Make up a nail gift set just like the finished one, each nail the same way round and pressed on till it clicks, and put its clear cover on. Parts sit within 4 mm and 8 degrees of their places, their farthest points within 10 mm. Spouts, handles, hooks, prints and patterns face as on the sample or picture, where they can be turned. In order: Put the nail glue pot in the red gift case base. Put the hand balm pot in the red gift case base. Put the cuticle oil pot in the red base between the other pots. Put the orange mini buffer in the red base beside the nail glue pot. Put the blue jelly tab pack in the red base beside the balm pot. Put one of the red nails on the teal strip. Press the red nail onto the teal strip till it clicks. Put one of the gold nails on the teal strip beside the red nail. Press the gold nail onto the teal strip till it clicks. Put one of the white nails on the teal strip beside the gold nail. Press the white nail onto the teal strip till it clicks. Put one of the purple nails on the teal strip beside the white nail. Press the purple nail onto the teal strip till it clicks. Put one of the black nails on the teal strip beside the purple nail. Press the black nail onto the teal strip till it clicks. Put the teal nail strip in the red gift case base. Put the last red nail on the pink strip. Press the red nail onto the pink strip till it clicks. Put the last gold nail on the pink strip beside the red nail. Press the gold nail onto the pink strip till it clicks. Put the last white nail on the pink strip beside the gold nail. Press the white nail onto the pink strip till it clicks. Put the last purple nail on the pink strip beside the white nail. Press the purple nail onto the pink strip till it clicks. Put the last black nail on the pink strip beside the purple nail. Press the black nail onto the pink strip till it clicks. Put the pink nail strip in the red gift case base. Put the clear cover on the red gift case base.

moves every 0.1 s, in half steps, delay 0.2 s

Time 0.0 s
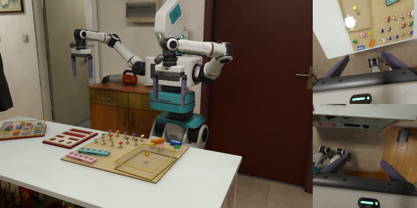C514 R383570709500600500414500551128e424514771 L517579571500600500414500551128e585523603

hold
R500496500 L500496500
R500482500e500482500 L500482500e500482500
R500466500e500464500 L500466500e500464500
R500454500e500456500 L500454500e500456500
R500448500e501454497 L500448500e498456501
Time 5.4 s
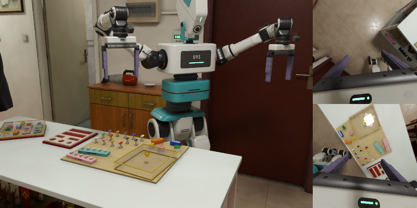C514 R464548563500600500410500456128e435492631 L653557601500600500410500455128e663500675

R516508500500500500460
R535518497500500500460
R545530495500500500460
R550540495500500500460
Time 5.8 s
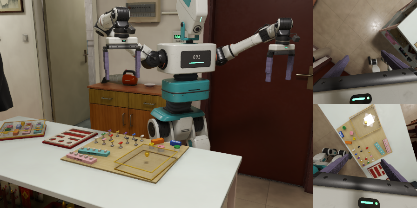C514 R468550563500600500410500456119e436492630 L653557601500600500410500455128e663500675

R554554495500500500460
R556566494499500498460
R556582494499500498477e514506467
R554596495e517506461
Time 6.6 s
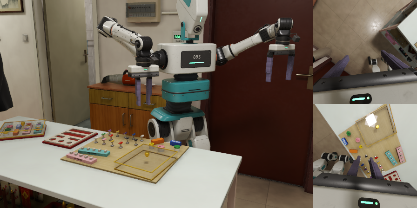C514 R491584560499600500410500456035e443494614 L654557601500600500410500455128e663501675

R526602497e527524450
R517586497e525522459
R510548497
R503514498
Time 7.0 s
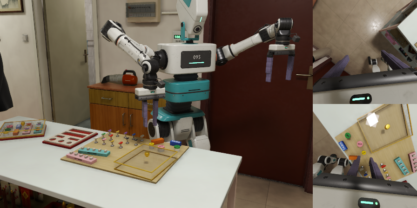C514 R496607560499600500410500456035e450499602 L654557601500600500410500455128e663500675

R500500500
hold
hold
R500502500
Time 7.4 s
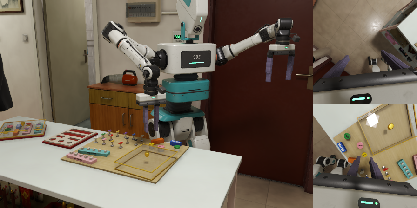C514 R497609560500600500410500456035e450499602 L654557601500600500410500455128e663500675

R503510501
R503538501
R503562501
R500558500
R500538500
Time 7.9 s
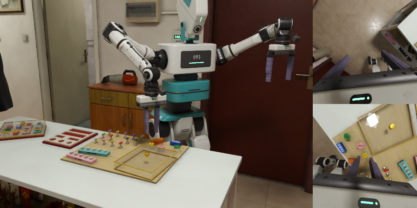C514 R497614560500600500410500456035e452502598 L654557601500600500410500455128e663500675

R500518500
hold
hold
R500508500
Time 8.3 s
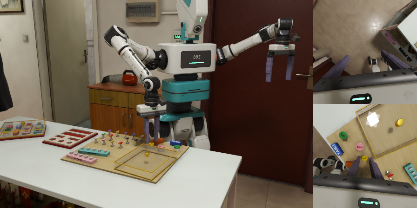C514 R497622560500600500410500456035e454504596 L654557601500600500410500455128e663500675

R502516499
R502520499
R500522500
R500520500
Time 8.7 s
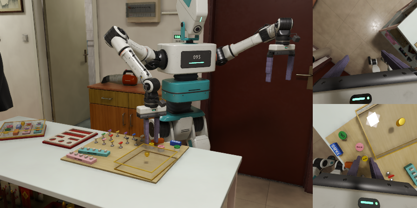C514 R497624560500600500410500456035e455505594 L654557601500600500410500455128e663500675

R500516500500500500485
R500508500
hold
hold
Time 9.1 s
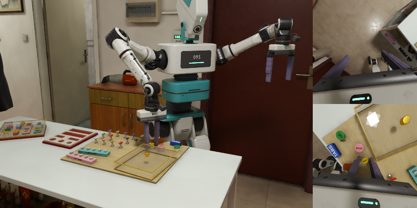C514 R497628560500600500410500456035e456507593 L654557601500600500410500455128e663500675

R500498500
R500484500
R500464500500500500497
R500432500e483468530
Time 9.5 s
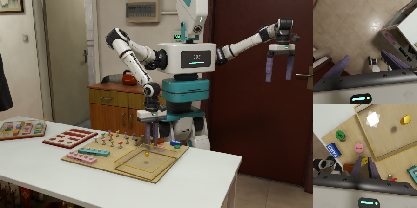C514 R497627560500600500410500456023e455506593 L654557601500600500410500455128e663500675

R492408502500502500500e471462543
R455416505500518500500e449474560
R413440512503538501500e433488574
R389466514503548501500e435494577
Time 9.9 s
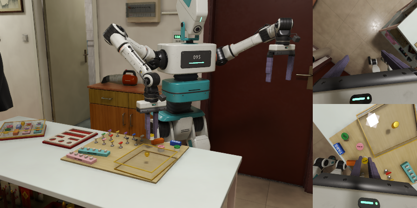C514 R496611560500600499409500458023e448500603 L654557601500600500410500455128e663500674

R380482514501550502500e451490573
R376492516501552502500e468482566
R375496514501554502500e481478556
R373498514501554502500e489480547
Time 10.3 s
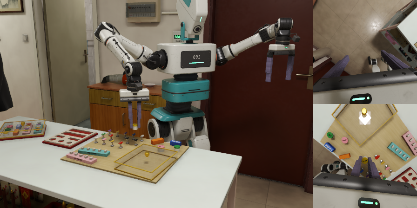C514 R472604563501600500400501491023e436498620 L653557601500600500410500455128e663501674

R373502514501552502500e492486539
R374506515501552502500
R375510514501552502500
R377514513501552502500
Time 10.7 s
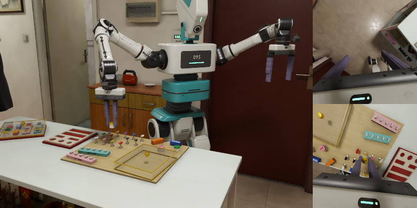C514 R444604566501600500405501531023e433495629 L654557601500600500410500455128e663501675

R380518514502550503500
R380526514500550504500
R385536511499548503500
R403554510500540500500e484546479
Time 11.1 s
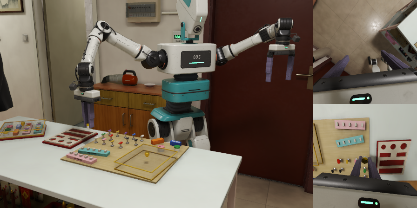C514 R414609570501600500428500569023e430500631 L654557601500600500410500455128e663501675

R427566509501530502500
R461560503499516503500
R489544501
R500522500
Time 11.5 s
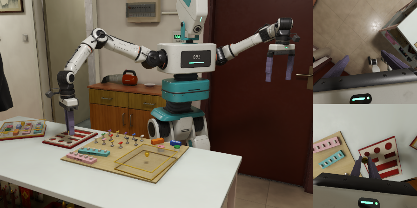C514 R398620571501600500446500584023e426511626 L653557601500600500410500455128e663500675

R500506500501500502500
hold
hold
R501502502
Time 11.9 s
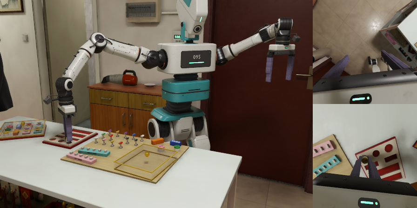C514 R398624571500600500446500584023e426512625 L654557601500600500410500455128e663500675

R501504502
R501506502
R500510500
R500510500
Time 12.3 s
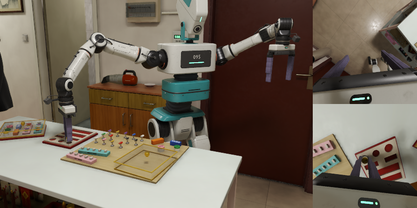C514 R398625572500600500446500584023e426513625 L654557601500600500410500455128e663500675

R500510500
R500508500
R500508500
hold
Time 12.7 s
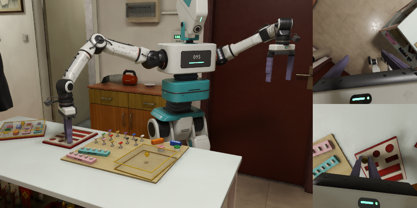C514 R398627572500600500446500584023e426514625 L654557601500600500410500455128e663500675

hold
hold
R500504500500500500510
R500504500500500500506
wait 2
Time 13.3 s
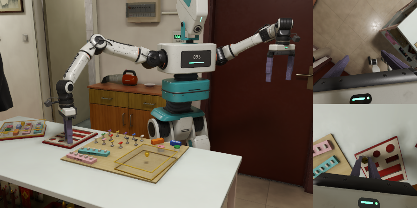C514 R398627572500600500446500584025e426514625 L654557601500600500410500455128e663500675

R498490501
R500472500
R508448498
R519424497
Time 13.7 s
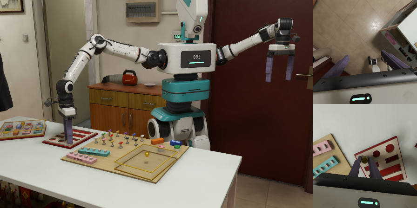C514 R398625572500600500446500584029e426513625 L654557601500600500410500455128e663500675

R548422492500500500514
R588446485e526442506
R616472482e532450491
R624484479
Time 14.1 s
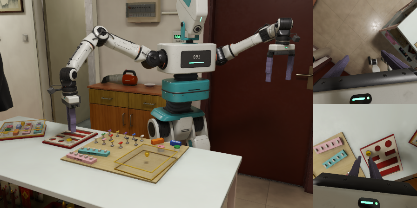C514 R412610569499600500446500584029e430501629 L654557601500600500410500455128e663500674

R624490479
R624494479
R625498478e533480465
R625500478e538484458
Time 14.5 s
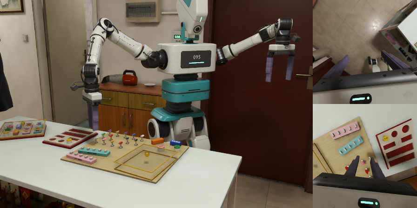C514 R440608565499600500446500584043e437493624 L653557601500600500410500455128e663500674

R624502479e539488455
R623504478e544492451
R623506478e550494445
R625510478e549504443
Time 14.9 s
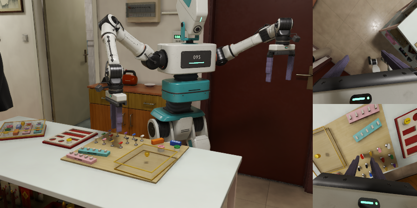C514 R464608561499600500446499584043e447490613 L654557601500600500410500455128e663500675

R624514477e542520444
R622518476e540532444
R615526477e538542440
R605536478e540548441
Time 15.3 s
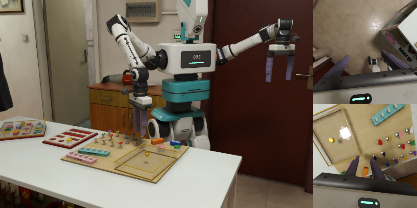C514 R491611556499600500446499584043e458493600 L654557601500600500410500455128e663501674

R579542481e536544453
R542540488e515540469
R513528495e497528486
R500512496
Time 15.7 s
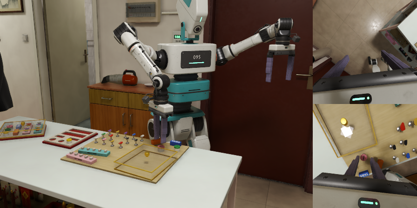C514 R509620554499600501446499584043e466503589 L654557601500600500410500455128e663500675

hold
hold
R500500500
R498506501
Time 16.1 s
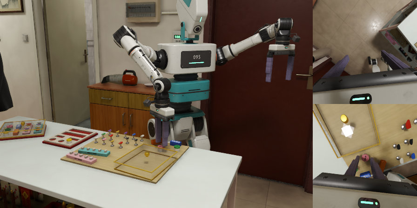C514 R509621553500600500446500584043e465504589 L654557601500600500410500455128e663500675

R495512498
R495518498
R497522499
R500522500
R502516499
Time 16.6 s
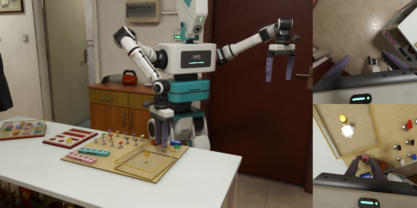C514 R508625553500600500446500584043e466506588 L654557601500600500410500455128e663500675

R500510500500500500485
R500504500
hold
hold
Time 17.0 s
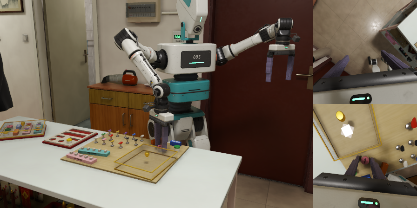C514 R508628553500600500446500584043e467507587 L654557601500600500410500455128e663500675

hold
hold
R500490500
R500474500500500500496
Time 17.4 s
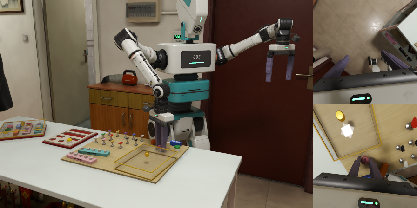C514 R508628553500600500446500584031e467507587 L654557601500600500410500455128e663500675

R500446500
R498412501
R469408506500508500500
R420434517501518502500
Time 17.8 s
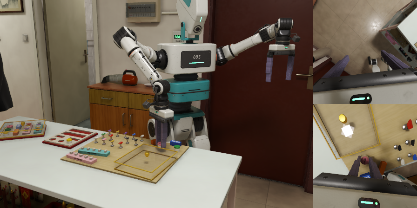C514 R508616553500600499446501584031e463502591 L654557601500600500410500455128e663500674

R387462526503524501500
R376478528503526501500e408508578
R374488529501526502500e426506580
R373494531502526503500e445494578
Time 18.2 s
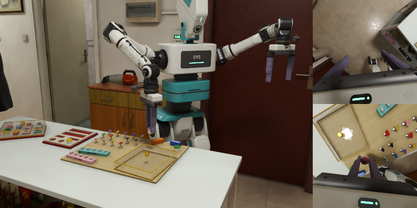C514 R487605557501600500460501592031e443501607 L653557601500600500410500455128e663501674

R372498530502526503500e465482572
R370498529502526503500e479474564
R370500529501528502500e486476558
R370502529499528503500
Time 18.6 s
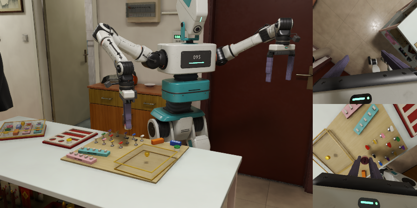C514 R463604563501600500477500597031e434499624 L654557601500600500410500455128e663500675

R370504529499526503500
R371506528501526502500
R373508527501528502500
R373510527501526502500
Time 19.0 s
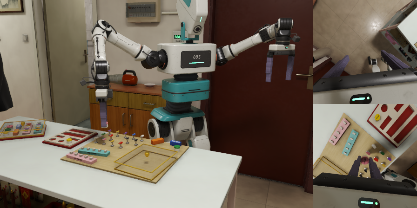C514 R435605569501600499497501600031e431497634 L654557601500600500410500455128e663501675

R374514529501526502500
R376518528501526502500
R378522527501526502500
R378528527499526503500
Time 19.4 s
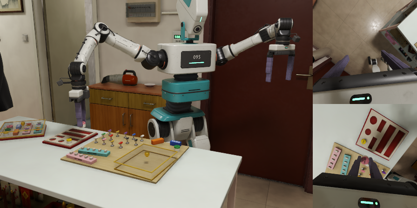C514 R407607576501600500517500598031e427502637 L654557601500600500410500455128e663501675

R386540525499524503500
R398554522501522502500
R428558515502514503500
R466550505500506504500
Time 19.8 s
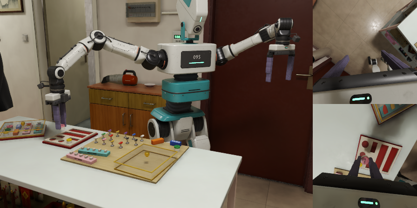C514 R379617582502600500537500593031e423516633 L654557601500600500410500455128e663500675

R491532500499502503500
R498514501
R500504500
hold
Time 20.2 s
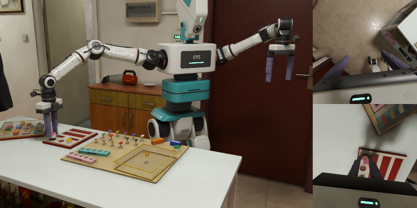C514 R374624583500600500540500592031e422522629 L654557601500600500410500455128e663500675

hold
R500500500500502500500
R498504501
R498508501
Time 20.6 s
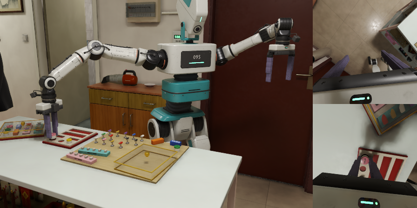C514 R374624583500600500541500591031e422522629 L654557601500600500410500455128e663500675

R500508500
R500510500
R500510500
R500508500
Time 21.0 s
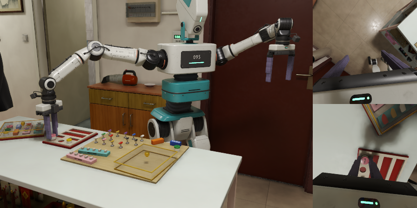C514 R374626583500600500541500591031e422523629 L654557601500600500410500455128e663500675

R500506500
R500504500
hold
hold
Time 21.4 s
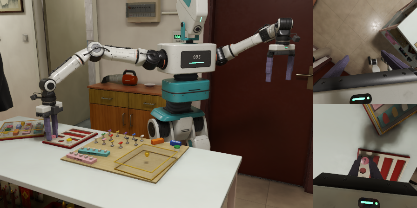C514 R374627583500600500541500591031e422524628 L654557601500600500410500455128e663500675

R500502500500500500510
R500502500500500500506
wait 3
R500500500
R500490500
R500474500
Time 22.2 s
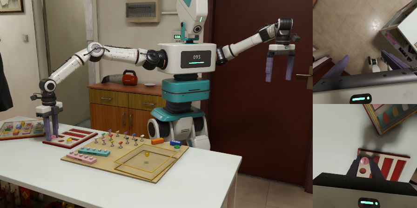C514 R374628583500600500541500591037e422524628 L654557601500600500410500455128e663500675

R507450501
R520424496500498500500
R549424489500494500503e512432525
R587450484500488500500e519428522
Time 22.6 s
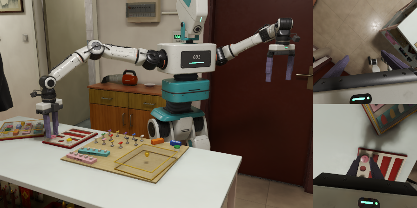C514 R375620583500600500541500591037e422517632 L653557601500600500410500455128e663500674

R614474478500484500500
R623484475501484497500
R624490477501484497500
R624494477499484498500
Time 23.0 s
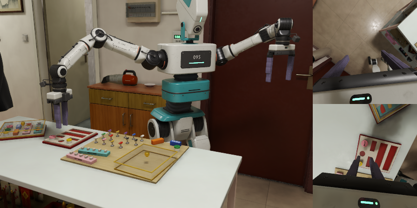C514 R395609579499600500532501595039e427503636 L654557601500600500410500455128e663501674

R624494477499484498500
R624496477501484497500
R623498475501484497500
R623500475501484497500
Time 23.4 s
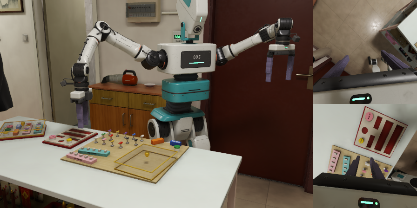C514 R422608574499600500520501598040e431496634 L654557601500600500410500455128e663501674

R624502477499484498500e518496458
R624504477500484500500
R623504475500484500500
R623504475501484497500
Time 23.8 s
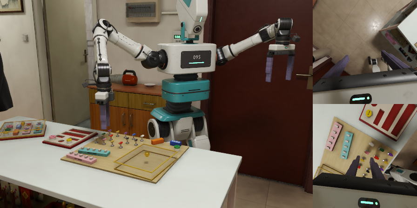C514 R450608568499600500508500600040e435495624 L653556601500600500410500455128e663500675

R623506475498484497500e525522438
R623508475499484498500e542514431
R622508473499484498500e559506426
R622510473499484498500e574498427
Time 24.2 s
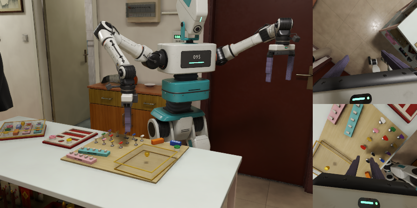C514 R477609563499600500495500600040e442499610 L653557601500600500410500455128e663501674

R624512472498484497500e588496428
R624518472498482497500
R621524474498484497500e590518439
R611532477499486498500e580534446
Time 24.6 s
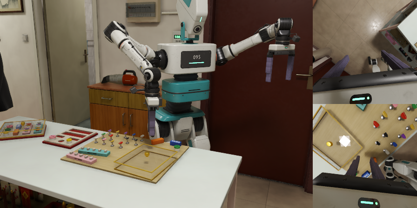C514 R507613557499600500481500598040e461499594 L654557601500600500410500455128e663500675

R586536482499488498500e567532460
R552534487498492497500e541526475
R525522491498496497500e513520486
hold
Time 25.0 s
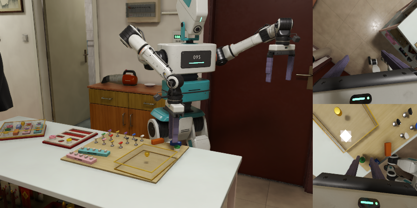C514 R525619554499600500473499596040e476506584 L654557601500600500410500455128e663501674

R501502497
R499500498
hold
hold
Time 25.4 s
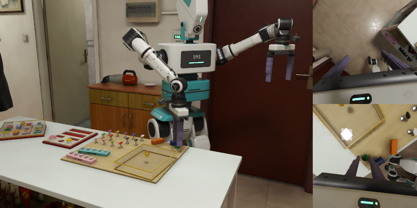C514 R527621553500600500473500596040e476507584 L654557601500600500410500455128e663500675

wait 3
R497508499
R497516499
R497520499
R500520500
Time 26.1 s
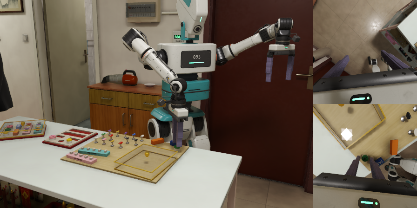C514 R526623553500600500473500596040e476508583 L654557601500600500410500455128e663500675

R500520500
R500516500500500500485
hold
R500502500
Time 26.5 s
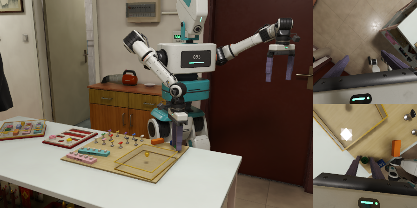C514 R526628553500600500473500596040e478510582 L654557601500600500410500455128e663500675

hold
hold
hold
R500498500500500500497
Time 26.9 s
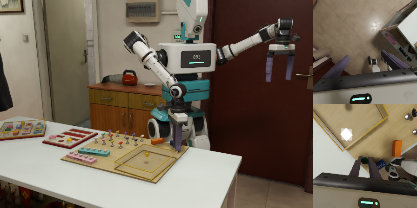C514 R526628553500600500472500596027e478510582 L654557601500600500410500455128e663500675

R500484500
R500464500
R498432501
R488408502500494500500
